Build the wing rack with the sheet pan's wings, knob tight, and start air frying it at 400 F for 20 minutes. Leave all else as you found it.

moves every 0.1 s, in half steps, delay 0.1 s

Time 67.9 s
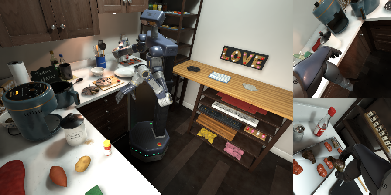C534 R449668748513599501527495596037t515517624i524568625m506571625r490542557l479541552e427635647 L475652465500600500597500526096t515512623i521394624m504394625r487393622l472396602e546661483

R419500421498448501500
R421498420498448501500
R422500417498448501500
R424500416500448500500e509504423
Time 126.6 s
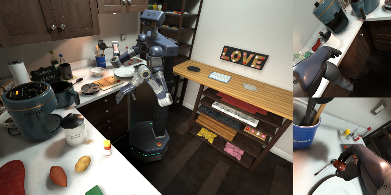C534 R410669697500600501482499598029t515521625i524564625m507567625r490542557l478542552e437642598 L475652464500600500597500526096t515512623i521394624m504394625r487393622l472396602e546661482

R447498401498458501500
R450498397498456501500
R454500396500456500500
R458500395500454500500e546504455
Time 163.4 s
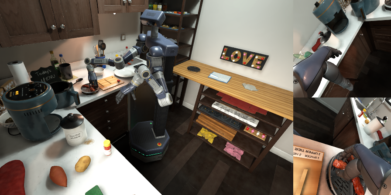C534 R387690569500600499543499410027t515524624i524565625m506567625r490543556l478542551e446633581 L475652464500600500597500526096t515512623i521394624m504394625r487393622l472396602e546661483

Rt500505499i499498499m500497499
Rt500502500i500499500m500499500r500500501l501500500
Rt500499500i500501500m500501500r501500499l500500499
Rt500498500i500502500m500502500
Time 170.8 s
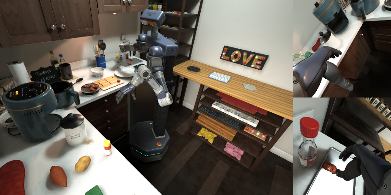C534 R456684785494599511571496570036t515522624i524572626m506572626r490540566l479539559e443627682 L475652465500600500597500526096t515512623i521394624m504394625r487393622l472396602e546661483

R485542515
R483552518500496500500
R490554512
R499548503
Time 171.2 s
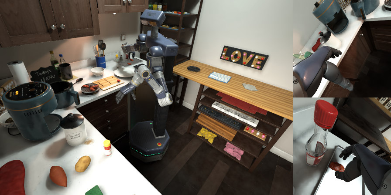C534 R452695788494599511570496571046t515517624i524577626m506577626r490540566l479539559e450632686 L475652465500600500597500526096t515512623i521394624m504394625r487393622l472396602e546661483

R501534497
R501522497
hold
R504504498
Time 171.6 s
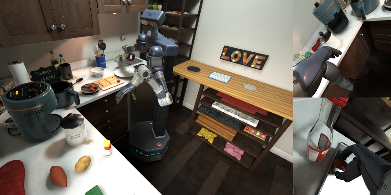C534 R452700788494599511570496571046t515516624i524577626m506577626r490540566l479539559e452634687 L475652465500600500597500526096t515512623i521394624m504394625r487393622l472396602e545661483

hold
hold
Rt500505500i500494500m500495500
hold
Ri500494500m500494500
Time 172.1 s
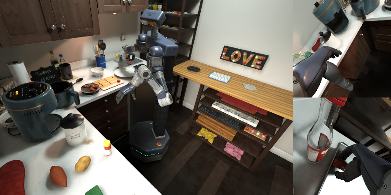C534 R452700788494599511570497572041t515518624i524573626m506574626r490540566l479539559e452634687 L475652465500600500597500526096t515512623i521394624m504394625r487393622l472396602e545661483

Rt500505500i500494500m500494500
Ri500494500m500494500
Rt500504500i500494500m500494500
Rt500501500i500494500m500497500
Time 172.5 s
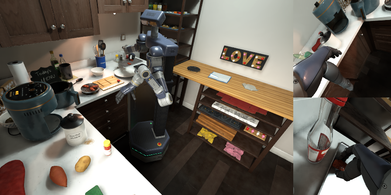C534 R452700788494599511570496572032t515520625i524566626m506568626r490540566l479539559e452634687 L475652465500600500597500526096t515512623i521394624m504394625r487393622l472396602e545661483

Ri500494500m500500499
Rt500505499i499498499m500498499r500500499
Rt500510498i499497498m500496498r500500497l500500498
Rt500512498i499496498m500495499l501500497
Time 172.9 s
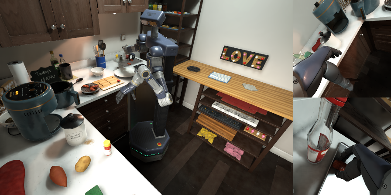C534 R452700788494599511570496571031t515520624i524564626m507567625r491540565l478539559e452634687 L475652465500600500597500526096t515512623i521394624m504394625r487393622l472396602e545661483

Rr500500497
Rr499500497l501501497
hold
Rr500500497l500500498
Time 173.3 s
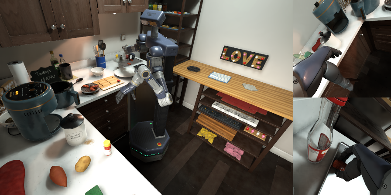C534 R452700788494599511570497572030t515521624i524564625m507567625r490540561l479540555e452634687 L475652465500600500597500526096t515512623i521394624m504394625r487393622l472396602e546661483

Rr500500497l500500498
hold
Rr500501497l500501498
R504494500
R504476500e484486495
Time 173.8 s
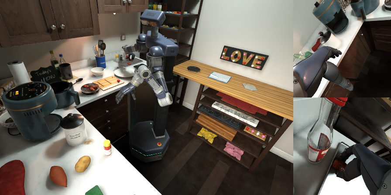C534 R452700788494599511570497572029t515521624i524564625m507567625r490541558l479540552e452634687 L475652465500600500597500526096t515512623i521394624m504394625r487393622l472396602e545661483

R503444501t501510498m499495498r500501499l500501499e472472490
R502414499e468464487
R500396491e463454481
R497386481r499501499e456448473
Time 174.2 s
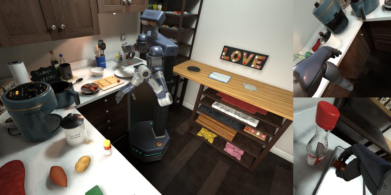C534 R452686788494599511570496571029t515521624i524564625m506567625r490542557l478541551e445626684 L475652465500600500597500526096t515512623i521394624m504394625r487393622l472396602e545661483

R487406455e445460452
R477442422e434480422
R466472398e433500400
R463490388e442506390
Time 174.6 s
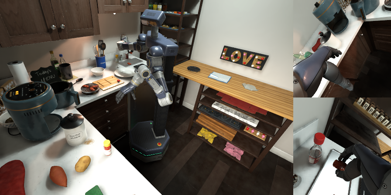C534 R448669775493599511570496572029t516521624i524564625m506567625r490542556l478542551e431621668 L475652465500600500597500526096t515512623i521394624m504394625r487393622l472396602e546661483

R464498385
R465500387
R465500387e477510388
R465500387e487510389
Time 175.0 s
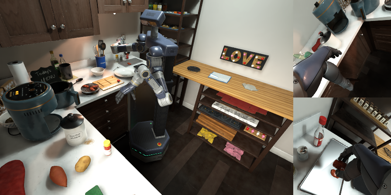C534 R439668750494599512570496572029t516521624i524564625m506566625r490542556l478542551e423623643 L475652465500600500597500526096t515512623i521394624m504394625r487393622l472396602e546661483

R462500386e497514388
R463500388500498500500e506512388
R463502388500494500500e515510392
R463502388497492499500e523508395
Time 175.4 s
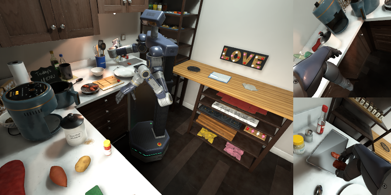C534 R430668725493599512569496573029t516521624i524564625m506566625r490542556l478542551e424626618 L475652465500600500597500526096t515512623i521394624m504394625r487393622l472396602e546661483

R463500388497488499500e532504395
R462500391500482500500e542506396
R464500390500478500500e552510402
R464500390497476499500e558506408
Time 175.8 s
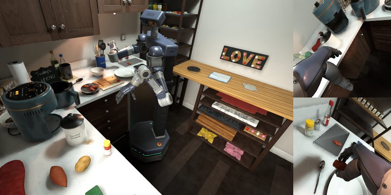C534 R421668700492599511560496580029t516521624i524564625m506566625r490542556l478542551e433627595 L475652465500600500597500526096t515512623i521394624m504394625r487393622l472396602e546661483

R462500391497472499500e563502414
R462500391500470500500e571502420
R462500391500468500500t500509499e575502428
R464500390498466501500e575502440
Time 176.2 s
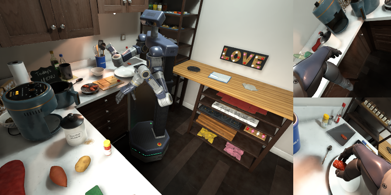C534 R412668675490599509541496591029t516521624i524564625m506566625r490542556l478542551e448628576 L475652464500600500597500526096t515512623i521394624m504394625r487393622l472396602e546661483

R465500392498464501500e575504449
R463500393499462498500e571502458
R462500391499462498500e567496464
R462500391498460501500e564496471
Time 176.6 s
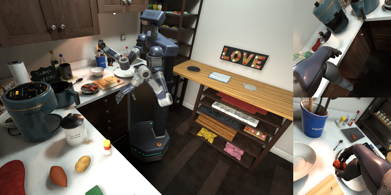C534 R403668650489599506514496599029t515521625i524564625m506566625r490542556l478542551e465629566 L475652464500600500597500526096t515512623i521394624m504394625r487393622l472396602e546661483

R463498393498460501500e558496476
R463498393500460500500e550498483
R462500391500458500500e541496487
R462500391498458501500e536496490
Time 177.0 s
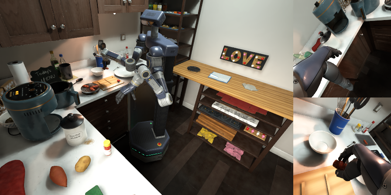C534 R394668624487599502483495598029t515521625i524564625m506566625r490542556l478542551e477628562 L475652464500600500597500526096t515512623i521394624m504394625r487393622l472396602e546661483

R463500393498460501500e528494492
R463500393498460501500e520492494
R463498393498460501500e512492496
R462498391500460500500e505494497
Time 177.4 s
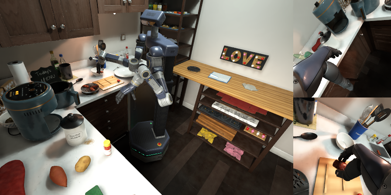C534 R385668599487599498453496588029t515521625i524564625m506566625r490542556l478542551e482627560 L475652464500600500597500526096t515512623i521394624m504394625r487393622l472396602e546661483

R462500391500460500500t499510498e495492498
R463498393498462501500e490488498
R463498393498462501500e482488500
R463498393498462501500e474488502
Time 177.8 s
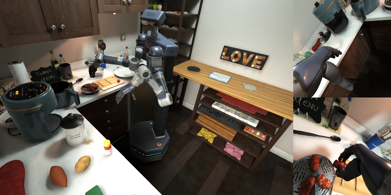C534 R376668574489599494429496570029t515521624i524564625m506567625r490542556l478542551e480625560 L475652464500600500597500526096t515512623i521394624m504394625r487393622l472396602e546661483

R466508402498466501500e471492504
R472524417500470500500
R481536442498478501500
R491538475
